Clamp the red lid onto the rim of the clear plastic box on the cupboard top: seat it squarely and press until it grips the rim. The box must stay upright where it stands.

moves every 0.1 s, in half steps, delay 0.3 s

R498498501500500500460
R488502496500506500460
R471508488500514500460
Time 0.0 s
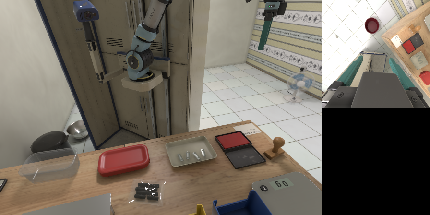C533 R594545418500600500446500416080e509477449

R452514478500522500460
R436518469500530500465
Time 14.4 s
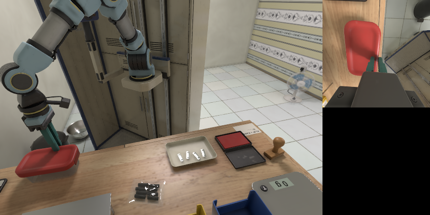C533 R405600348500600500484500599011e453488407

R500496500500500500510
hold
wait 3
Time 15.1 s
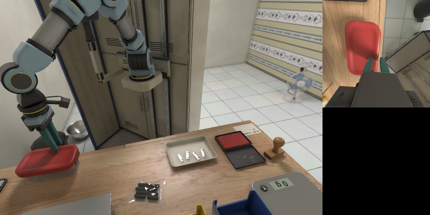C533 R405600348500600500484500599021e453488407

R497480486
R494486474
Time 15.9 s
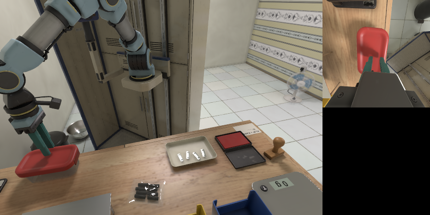C533 R403596340500600500484500599021e452491404

R499514498
R501512502
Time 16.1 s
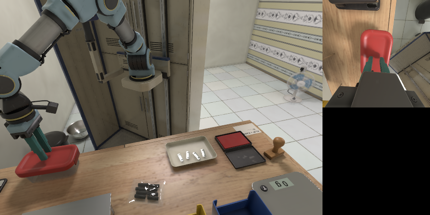C533 R402598337500600500484500599021e451493402

R499512503
R501516502
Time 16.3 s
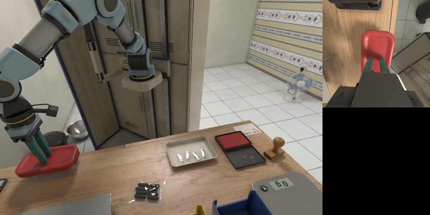C533 R402600337500600500484500599021e451495401

R501522502
R501528502
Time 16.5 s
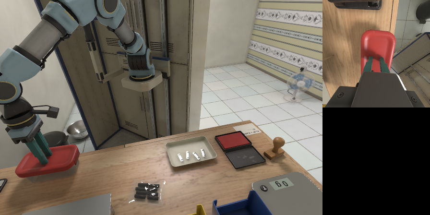C533 R402600337500600500484500599021e451495400

R501532502
R501538502
hold
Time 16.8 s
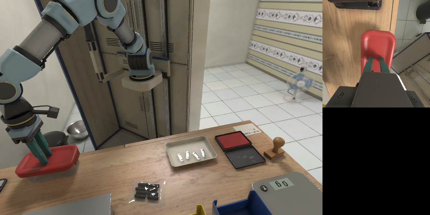C533 R402600337500600500484500599021e451495400

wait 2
R501518502
R501498502502500499540
R502464506500500500540
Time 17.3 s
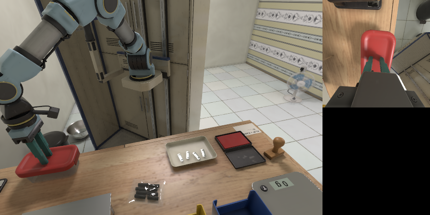C533 R402601337500600499484501599021e450495400

R504432509498500501540
R507418519498500501540
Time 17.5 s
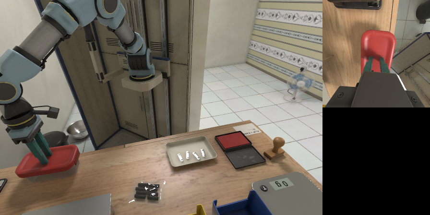C533 R402600337500600500484500599021e451495400

R513424527500500500540
R517436532
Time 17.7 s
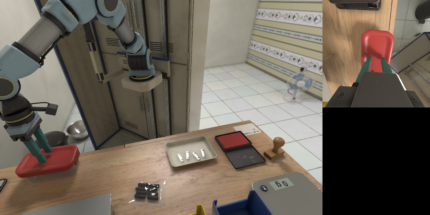C533 R402596337500600500484500599035e451494401

R518450534
R514464531
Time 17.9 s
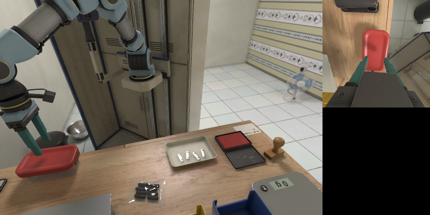C533 R403587339500600499484501599053e452490405

R509476522
R506488510
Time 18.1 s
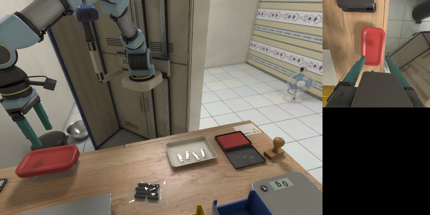C533 R405580343500600499484501599071e454486410

hold
hold
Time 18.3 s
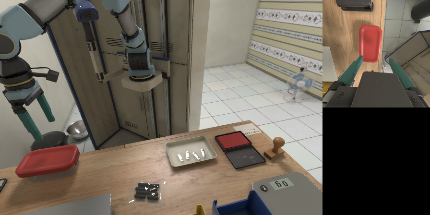C533 R406577346500600500484500599079e456482414

hold
hold
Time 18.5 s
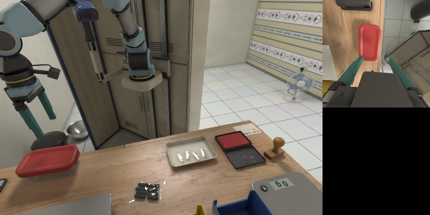C533 R407576347500600500484500599079e456481416

hold
hold
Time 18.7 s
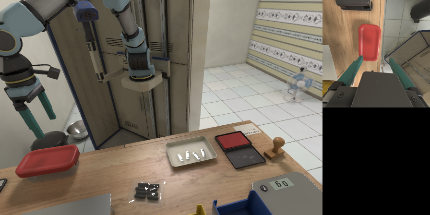C533 R407576347500600500484500599079e456481416

hold
hold
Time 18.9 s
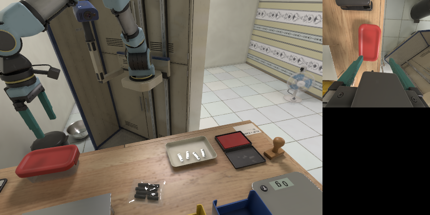C533 R407576347500600500484500599079e456482416

R501498502
hold
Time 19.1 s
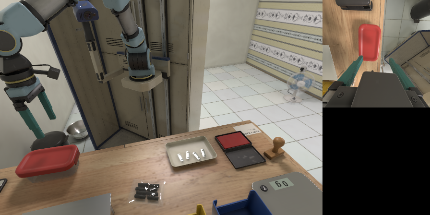C533 R407576347500600500484500599079e456482416

done
